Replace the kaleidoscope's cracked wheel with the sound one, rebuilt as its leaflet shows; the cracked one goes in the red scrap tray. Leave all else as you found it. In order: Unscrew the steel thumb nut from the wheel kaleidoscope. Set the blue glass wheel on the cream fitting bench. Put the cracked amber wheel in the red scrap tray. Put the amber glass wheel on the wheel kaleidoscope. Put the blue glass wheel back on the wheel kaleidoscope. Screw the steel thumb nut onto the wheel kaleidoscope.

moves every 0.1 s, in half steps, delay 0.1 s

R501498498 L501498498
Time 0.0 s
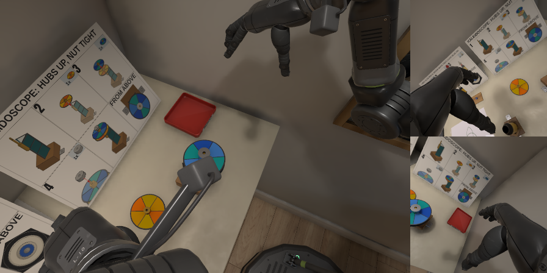C561 R524588341500600500411500546096t515488623i521606624m504606625r487607622l472604602e589603323 L470591259500600500589500454096t515512623i521394624m504394625r487393622l472396602e492582179

R497496488500498500500e501496504 L501496489500504500500
R488496476500492500500e505490511 L501494479500508500500
R475494457500484500500e505482519 L499492461500516500500
R463492435500478500500e502472526 L499492445500524500500
R455488419502474501500e497464530 L497490431500530500500
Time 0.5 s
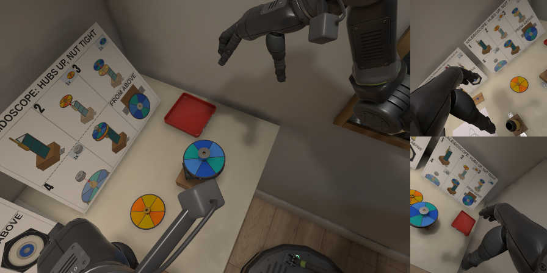C561 R520588335500600500408500540096t515488623i521606624m504606625r488607622l472604602e590601325 L469590251500600500583500445096t515512623i521394624m504394625r487393622l472396602e492583171

R499504496498498500500 L502500518500494500500
L505502546500480500500
hold
hold
hold
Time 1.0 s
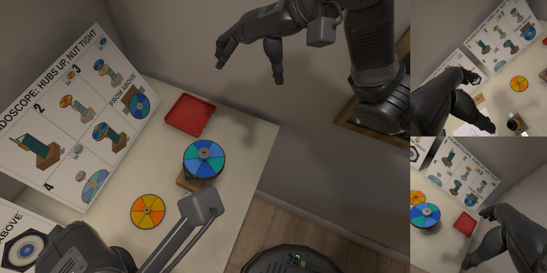C561 R520589335500600499408501539096t515488623i521606624m504606625r488607622l472604602e590601325 L469590254500600499585500447096t515512623i521394624m504394625r487393622l472396602e492583173

R503496497 B500501499
B502505492
B505512480
B509520466
L494500493 B512526455
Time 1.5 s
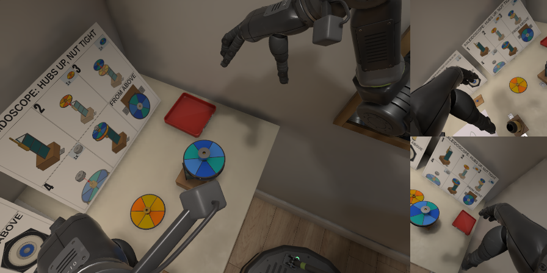C561 R523589337500600499410501544096t515488623i521606624m504606625r488607622l472604602e592601322 L469590258500600499582500442096t515512623i521394624m504394625r487393622l472396602e486583176

B515532445
B517538436
B520542428
B522544423
B523545421
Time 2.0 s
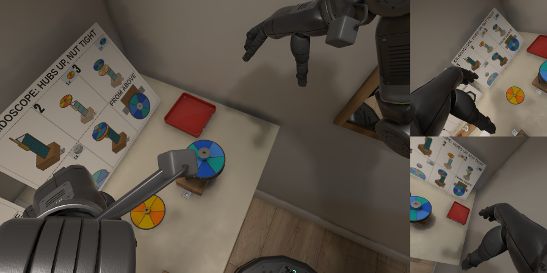C561 R535589337500600499423500564096t515488623i521606624m504606625r488607622l472604602e598601308 L463590274500600500566500425096t515512623i521394624m504394625r487393622l472396602e461583190

B522546421
B522546421
B521544425
B520540431
B517536438
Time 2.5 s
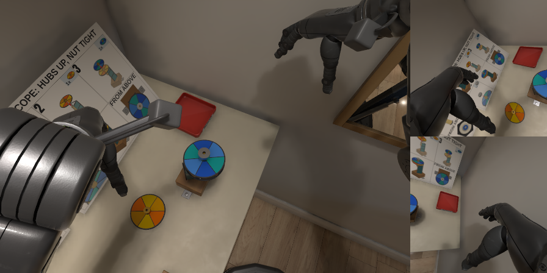C561 R548589335500600499443501582096t515488623i521606624m504606625r488607622l472604602e601601289 L461590294500600500543500410096t515512623i521394624m504394625r487393622l472396602e437582214

B514529449
B510523460
B507517472
B504509485
hold
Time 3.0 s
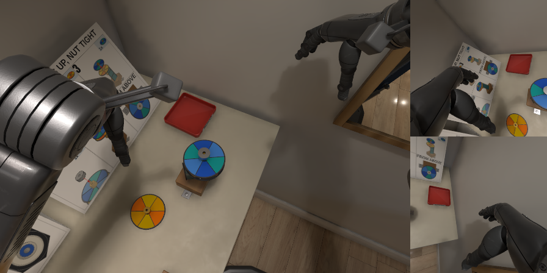C561 R554589333500600499455501589096t515488623i521606624m504606625r488607622l472604602e601601281 L463590304500600500531500405096t515512623i521394624m504394625r487393622l472396602e429583228

hold
hold
hold
hold
hold
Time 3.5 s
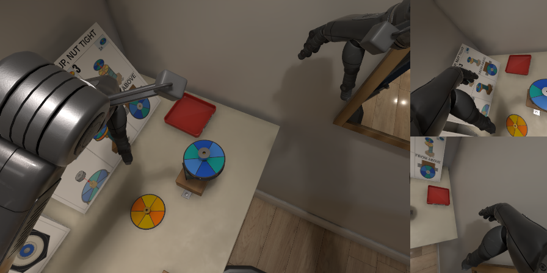C561 R555589334500600499455501589096t515488623i521606624m504606625r488607622l472604602e601601281 L463590304500600500531500405096t515512623i521394624m504394625r487393622l472396602e429583228

R499500496 L499502496
R501512498e506510500 L501512498e509524502
R501528498e511524501 L501526498e514546505
R501542498e511538501 L501542498e514560505
R500552498e512544499 L500552498e513564501
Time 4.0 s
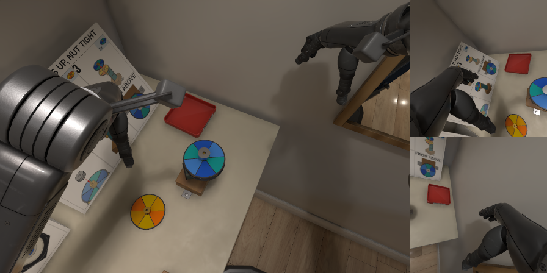C561 R555594334500600499455501589096t515488623i521606624m504606625r488607622l472604602e603606281 L463596304500600500531500405096t515512623i521394624m504394625r487393622l472396602e431590228

R498552499e510544500 L500552498e511562501
R498544499e507542502 L500544498e509556504
R500538498e505540505 L500540498e508552506
R500542498e505542505 L500544498e506554507
R499544496e505544505 L500544498e506556507
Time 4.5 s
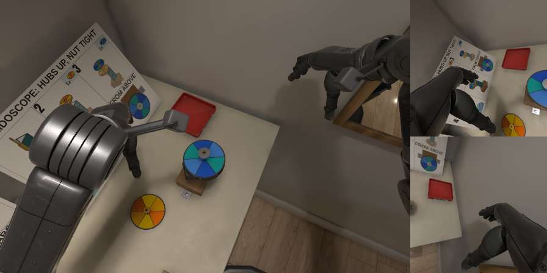C561 R554607334500600499455501589096t515488623i521606624m504606625r488607622l472604602e605617281 L463609304500600500531500405096t515512623i521394624m504394625r487393622l472396602e433606229

R499540496e506542507 L500540498500500500500e506554509
R500538498e506540509 L500540498e506554509
R501538498e506540509 L500538498e507554511
R501532498e505536513 L499530496e510554514
R499516496e504524516 L499516496e510540516
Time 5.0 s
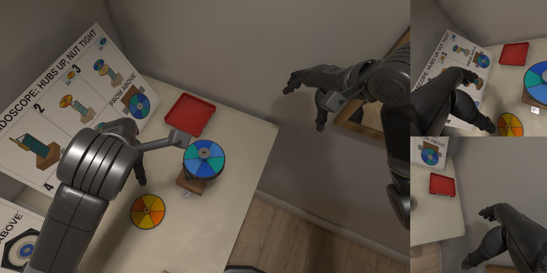C561 R555618334500600499455501589096t515488623i521606624m504606625r488607622l472604602e607628283 L463620304500600499531500405096t515512623i521394624m504394625r487393622l472396602e434620231

Re505508511 Le509520510
L500496498
hold
hold
hold
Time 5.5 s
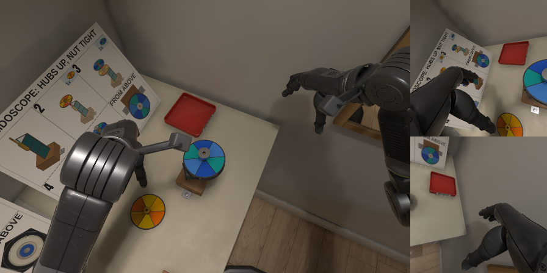C561 R555619334500600499455501589096t515488623i521606624m504606625r488607622l472604602e608629284 L463620304500600500531500405096t515512623i521394624m504394625r487393622l472396602e436623233

hold
Ri501500500r500495501
Rm501500500r500472499l501485506
Ri502500500m502500500r501440477l505454502
Rr502442452l507437477
Rr505468448l506454454
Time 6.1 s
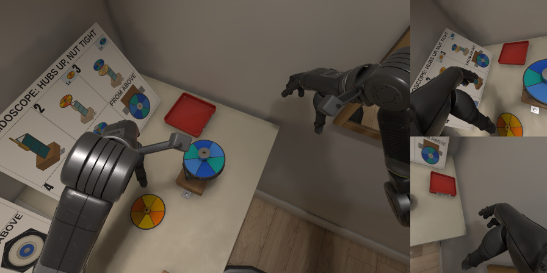C561 R554619334500600499455501589096t515488623i523605624m505606625r486557610l473570608e608629284 L463620304500600499531500405096t515512623i521394624m504394625r487393622l472396602e436623233

Rr503493469l504484460
Rr500500493l501499482
Rr500500498l500502495
Rr499501498l500500496
Li501500500r500505501
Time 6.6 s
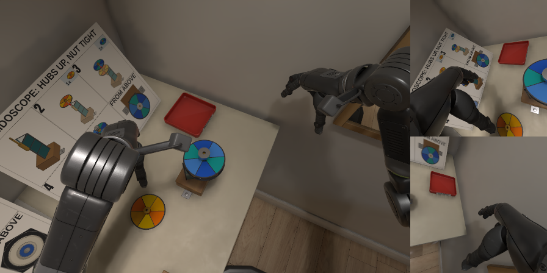C561 R554619334500600499455501589096t515488623i523606624m506606625r490540568l479539562e608629284 L463620304500600499531500405096t515512623i521394624m504394625r487393622l472396602e436623233

Lm501500500r500528499l501515506
Li502500500m502500500r501560478l505546502
Lr502558452l507563477
Lr504532448l506546454
Lr502507468l503517460
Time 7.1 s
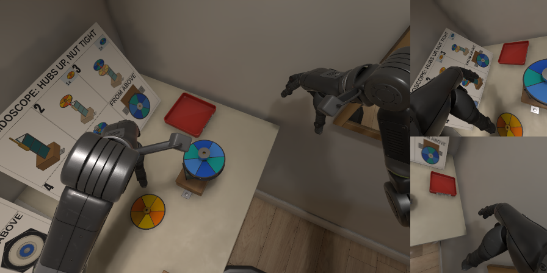C561 R554619334500600499455501589096t515488623i523606624m506606625r490541566l478539560e608629284 L463620304500600499531500405096t515512623i523395624m506394625r490459587l477455593e436623233

Lr500500489l501500479
Ll501500496
R501494496500498500500 L501498498500504500500t500496501i501507501m500504500r500500499l500500497
R503482487500490500500e520482505 L508496498500516500500t500490501i501513501m500510500
R504468476502478500500e539466509 L514494499502534500500t500489501i500514501m500512500l500499498
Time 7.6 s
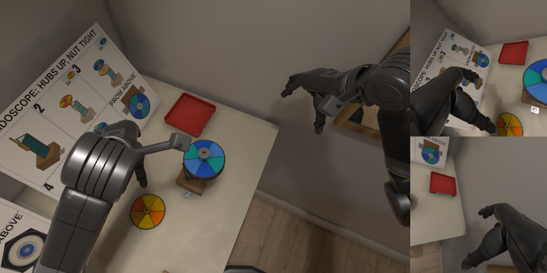C561 R555618333500600499454501589096t515488623i523606624m506606625r490541566l478539560e609628285 L464620304500600499528499404096t515510624i524399625m506396625r490460566l479462561e435623233

R507456461502464500500e556454509 L522492499502554500500t500488500i500512500m500512500
R511456446500454500500e564452500 L529492499500570500500t500488500i500511500m500512500
R513474435500448500500e575460485 L533490502500580500500t500487500i500511500m500512500
R513496437500452500500e574472473 L535490501500584500500t500488500i500504500m500512500
R509510452500464500500e557484471 L535490501500586498500t500496500i500505500m500505500
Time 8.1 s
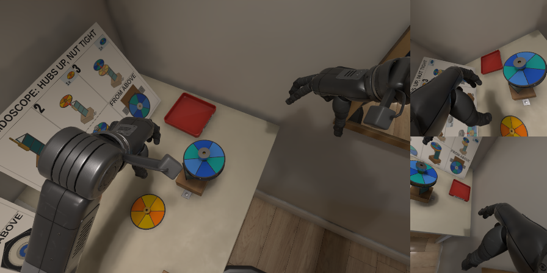C561 R557610323500600500428500570096t515488623i523606624m506606625r490541566l478539560e622618284 L470619305499600500480499402061t515492624i524418626m506414625r490460566l479461560e433621232

R505510470499480502500e534492479 L535488501500586498500t500497500m500504500
L535488501501584498500t500498500i500502500
L535490501502584500500t501479497i499509499m500511498r500500498l500500498
R498496499500498500500 L535488501500584500500t500498500i500501500m500501500r500499500l501500500
L535490501500586500500i500499500r500500501e521448542
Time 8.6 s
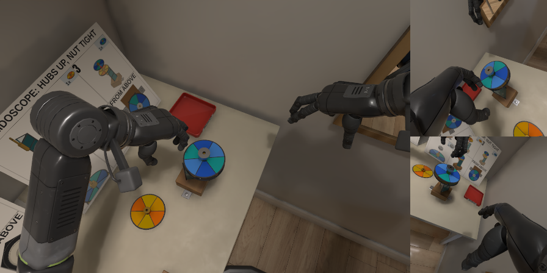C561 R558612317500600500417500556096t515488623i523606624m506606625r490541566l478539560e630616280 L480616306499600500414499449034t516476623i523426625m506427624r490460565l479461559e437613241

R499498496 L537490501500586500500r500500501l500500501e512428540
L535490501500584500500e512414538
L535488500500584498500e523408542
L533490500500584498500e540408544
L535490501501584498500e556408544
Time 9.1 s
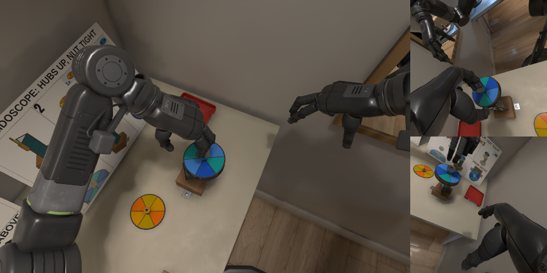C561 R558612317500600500417500556096t515488623i523606624m506606625r490541566l478539560e630616280 L490614307500600500403500524046t515483624i524423625m506423625r490460566l479461560e443592252

L533490502502582500500e574414541
L529494501502578500500e583426537
L523500500500564500500e578448524
L516510498500540500500e553476516
L508514498500518500500e529494509
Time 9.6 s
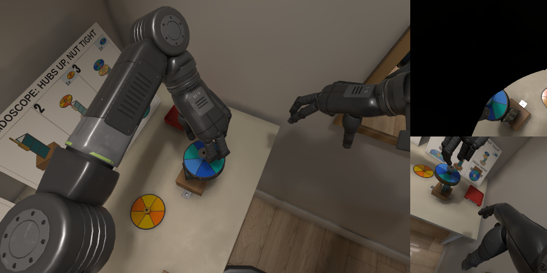C561 R558613317500600500417500556096t515488623i523606624m506606625r490541566l478539560e630616280 L498614308500600500437500578046t515483624i524423625m506423625r490460566l479461560e461576259

L501510498
hold
hold
hold
hold
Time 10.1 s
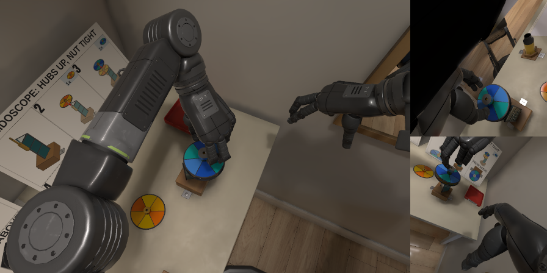C561 R558612316500600500417500556096t515488623i523606624m506606625r490541566l478539560e630616280 L498615308500600500441500581046t515483624i524423625m506423625r490460566l479461560e462576259

hold
R499496496 L499496494
hold
hold
hold
L498514499t500495500i500505500m500504500
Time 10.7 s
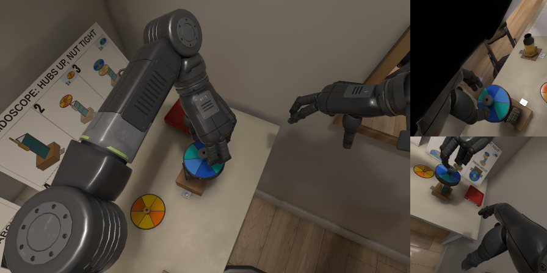C561 R558612316500600500417500556096t515488623i523606624m506606625r490541566l478539560e630616280 L499615308500600500441500581046t515483624i524423625m506423625r490460566l479461560e461576259

L496528501t500489500i500510500m500510500e502502500
L496532499t500488500i500512500m500512500e498496499
L496526499t500489500i500513500m500512500e497496497
L497516497t500490500i500506500e500500500
Lt500499500i500501500m500505500
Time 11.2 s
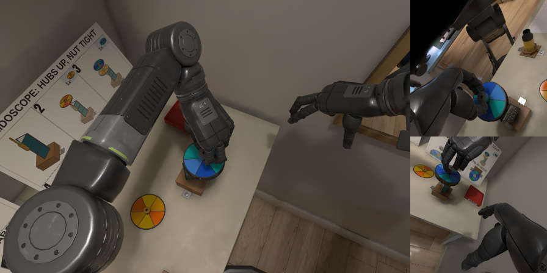C561 R558612316500600500417500556096t515488623i523606624m506606625r490541566l478539560e630616280 L498622308500600500441500581020t515471625i524436626m506436626r490460566l479461560e461576259

Lt501491497i499506498m500504498r500500499l500500499
Lt502479492i498512496m500510495r500500497l501500497
Lt503470487i497517494m500514493
Lt502479492i498512496m500510496r500500497l501499497
L500498498502502500500t501482493m500509496r500500497l501500497
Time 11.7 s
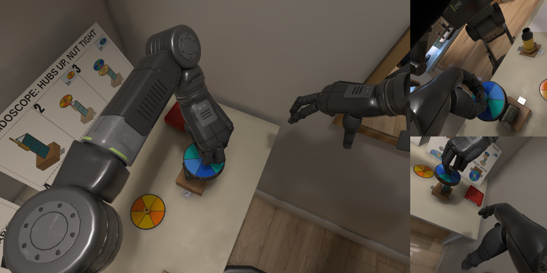C561 R558612316500600500417500556096t515488623i523606624m506606625r490541566l478539560e630616280 L498622308500600500441500580016t516468624i524437626m506438625r490460564l479461557e461576259

Lr500500497l500500498
Lr500500497l500500498
hold
L500498498500498500500t502477491i497514495m500511495r500499497l500499498
L499498496500492500500t502474490i497515495m500512495l500499498
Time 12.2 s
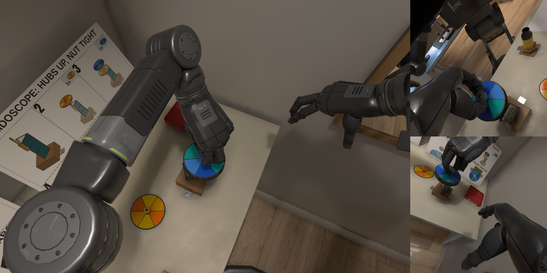C561 R558612316500600500417500556096t515488623i523606624m506606625r490541566l478539560e630616280 L498622308500600500441500581016t516469624i524437626m506438625r491460559l479460554e461576259

L497498497500484500500t502476491i497514495m500511495l500499498
L497498497500472500500t501481494i498511496m499508497r499499498
L498498499500460500500l500499499
L500498498500446500500t504480493i497512496m499510496r499499499
L500498498502430500500t506477492i497513496m500511495r500498499e424502469
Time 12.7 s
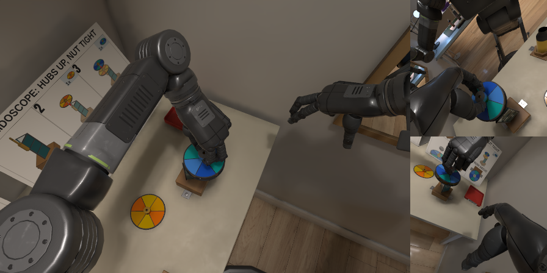C561 R558612316500600500417500556096t515488623i523606624m506606625r490541566l478539560e630616280 L498622308500600500420500560016t511468623i525438625m505437625r490458556l478458551e451578256

L500498498502412500500t508474490i497514495m500513494
L500498498502394500500t510473489i496516494m500513494e402488444
L497498497501388498500t512474489
L499496494501392498500i496517494m500509496e425458438
L499496494501400498500t517475490i496518493e451438451
